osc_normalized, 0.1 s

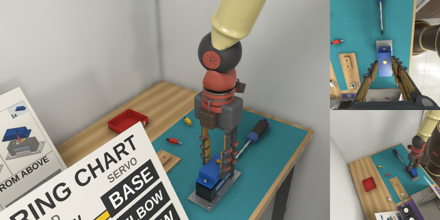R 486 30 77, -1 0 -100, -100 8 1, 41. Camera 238 565 613, 49 -68 -55, -83 -56 -5

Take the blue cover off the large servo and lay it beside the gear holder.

[-0.001, -0.002, 0.045, 0.000, 0.000, 0.000, 0.52]
